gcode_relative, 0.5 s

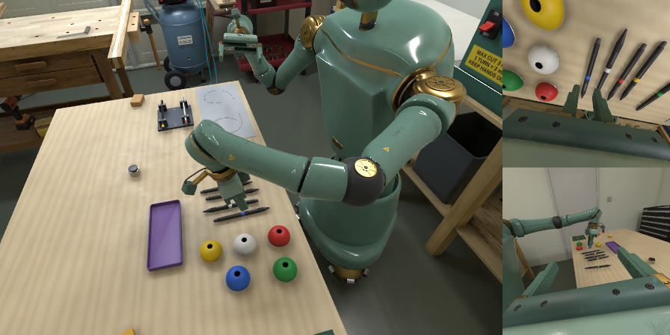R 417 -227 227, 36 93 -7, 93 -35 13, 110. L 587 179 63, -25 3 -97, -14 -99 1, 25. Camera 722 622 635, -25 -66 -70, -92 39 -4

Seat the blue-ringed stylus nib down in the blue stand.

T2 G91 G1 X1.4 Y0.2 Z-39.7 A0.5 B0.1 C0.0 S25.0
